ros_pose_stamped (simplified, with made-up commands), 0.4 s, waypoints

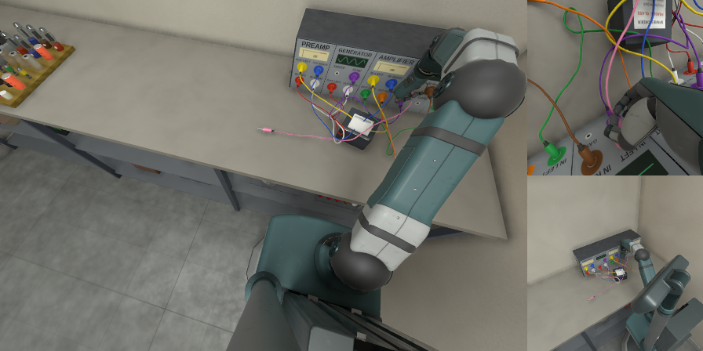R 702 -197 957, 40 -61 -68, -10 71 -70, 0, tips 18 37 105, 19 53 107, 6 44 71. Base. Camera -2 189 1520, 40 11 -91, 26 -96 0
pose: {position: {x: 0.7016, y: -0.1970, z: 0.9572}, orientation: {x: -0.125, y: 0.909, z: -0.361, w: 0.169}}
gripper: {position: 0.0000}
thumb: {thumb_x: 0.0180, thumb_y: 0.0371, thumb_z: 0.1052}
index: {index_x: 0.0190, index_y: 0.0533, index_z: 0.1067}
middle: {middle_x: 0.0059, middle_y: 0.0437, middle_z: 0.0712}
base: {forward: 0.0000, left: 0.0000, turn_left: 0.000}

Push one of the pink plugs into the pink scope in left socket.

pose: {position: {x: 0.7132, y: -0.1965, z: 0.9572}, orientation: {x: -0.125, y: 0.909, z: -0.360, w: 0.169}}
gripper: {position: 0.0002}
thumb: {thumb_x: 0.0191, thumb_y: 0.0478, thumb_z: 0.0994}
index: {index_x: 0.0213, index_y: 0.0432, index_z: 0.1002}
middle: {middle_x: 0.0059, middle_y: 0.0437, middle_z: 0.0664}
